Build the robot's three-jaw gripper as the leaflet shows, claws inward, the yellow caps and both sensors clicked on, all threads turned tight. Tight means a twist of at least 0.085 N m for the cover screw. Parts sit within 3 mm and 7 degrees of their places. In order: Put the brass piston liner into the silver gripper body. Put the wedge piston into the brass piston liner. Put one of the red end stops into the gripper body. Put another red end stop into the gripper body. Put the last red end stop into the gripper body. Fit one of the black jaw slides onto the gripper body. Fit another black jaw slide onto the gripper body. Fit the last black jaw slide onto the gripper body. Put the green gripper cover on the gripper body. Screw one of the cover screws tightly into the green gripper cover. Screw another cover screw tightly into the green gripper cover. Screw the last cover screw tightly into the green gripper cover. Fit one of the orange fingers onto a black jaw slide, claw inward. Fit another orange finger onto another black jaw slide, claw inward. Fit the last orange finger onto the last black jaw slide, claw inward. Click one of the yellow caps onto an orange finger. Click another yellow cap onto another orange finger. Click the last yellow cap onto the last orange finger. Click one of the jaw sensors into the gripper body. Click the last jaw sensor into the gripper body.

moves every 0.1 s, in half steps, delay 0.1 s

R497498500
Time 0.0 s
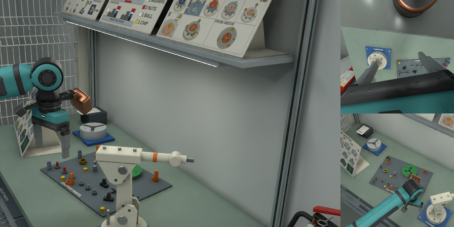C519 R409629514500600500420500560110

E497509
E489532
E477565
E465599
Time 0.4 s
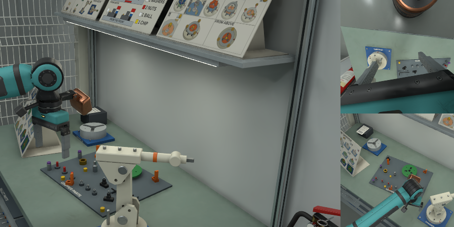C519 R409629514500600500420500560110

E455626
E450641
E450641
E455628
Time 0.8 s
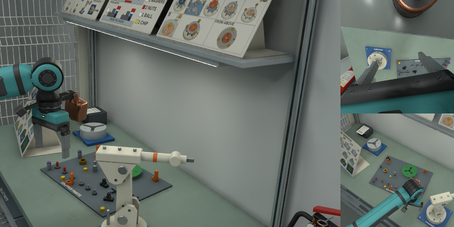C519 R409629514500600500420500560110

E465601
E477565
hold
hold
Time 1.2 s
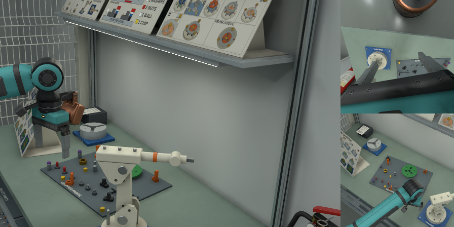C519 R409629514500600500420500560110

hold
hold
hold
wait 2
B504502500
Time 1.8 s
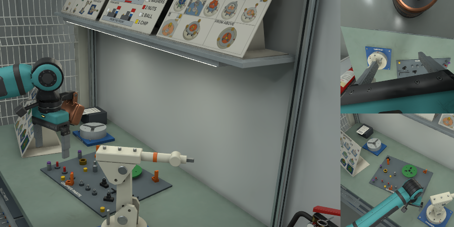C519 R409629514500600500420500560110

B511507500
B521514500
B530520500
B539526500
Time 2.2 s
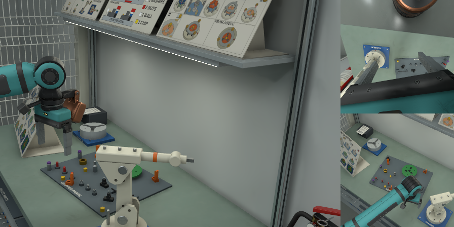C519 R409629523500600500420500560110

B546530499
B551534499
B555536500
B557537500
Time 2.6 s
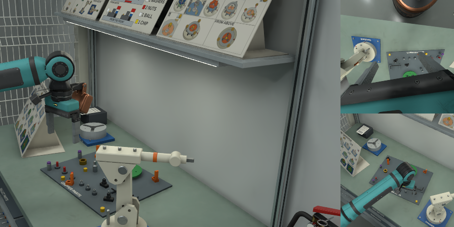C519 R411629548500600500420500560110

B557537500
B556537500
B553535500
B549532499
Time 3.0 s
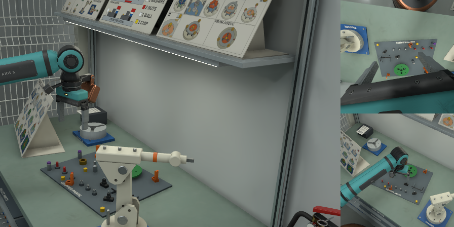C519 R413629576500600500420500560110

B542528499
B535523500
B526517500
B516511500
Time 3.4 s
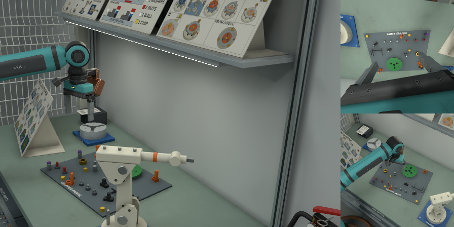C519 R414629594500600500420500560110

B507505500
hold
hold
R498498501
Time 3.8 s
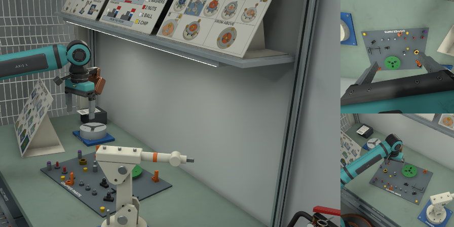C519 R414629596500600500420500560110

hold
hold
hold
R493518518500500500460
R489542536500500500460
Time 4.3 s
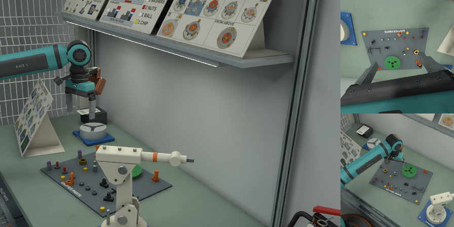C519 R414629596500600500420500560100

R485572559500500500460
R484592575500500500465
R481604584
R481610590
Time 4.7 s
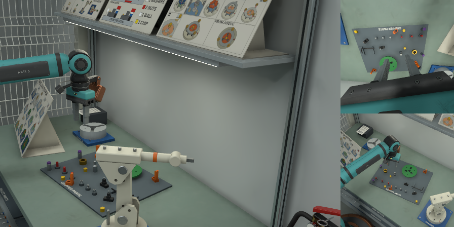C519 R412643608499600499420500560043

R479612591
R479614591
R479614591
R479614591502500499500
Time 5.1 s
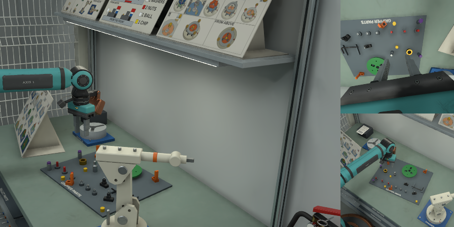C519 R409663623499600499420500560043

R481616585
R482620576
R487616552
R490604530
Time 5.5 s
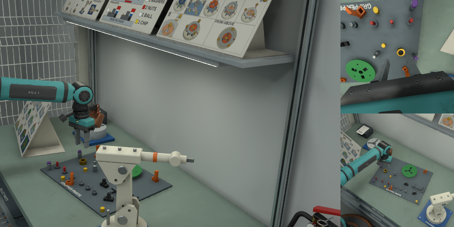C519 R407683636500600499420500560043

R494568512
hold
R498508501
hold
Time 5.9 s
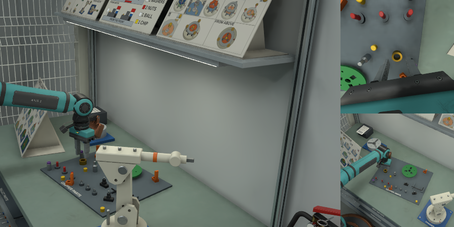C519 R406691637500600500420500560043

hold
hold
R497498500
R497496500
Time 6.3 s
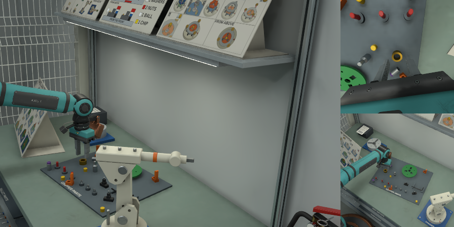C519 R406692637500600500420500560043

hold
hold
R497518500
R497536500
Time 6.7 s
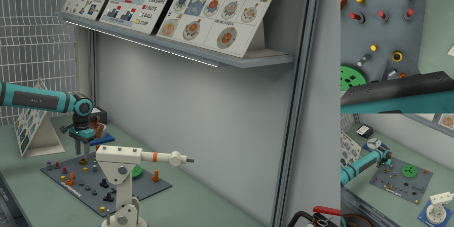C519 R406692637500600500420500560043

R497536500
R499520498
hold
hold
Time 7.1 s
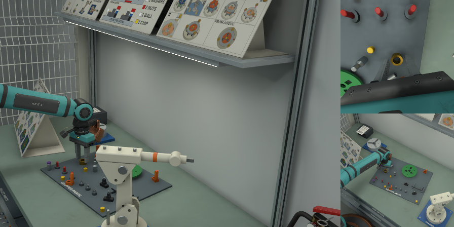C519 R406697637500600500420500560043

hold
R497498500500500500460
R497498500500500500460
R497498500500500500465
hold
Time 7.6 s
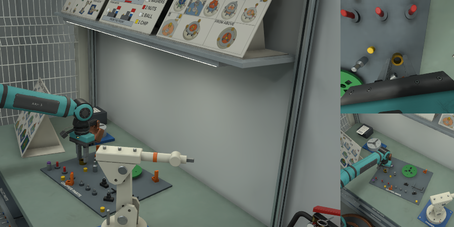C519 R406697637500600500420500560031

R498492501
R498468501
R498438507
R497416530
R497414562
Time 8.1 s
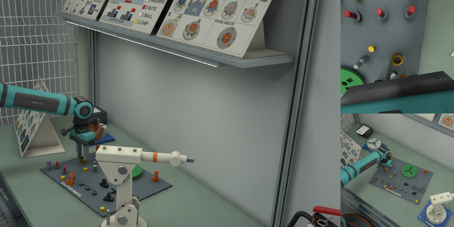C519 R406691638500600500420500560031

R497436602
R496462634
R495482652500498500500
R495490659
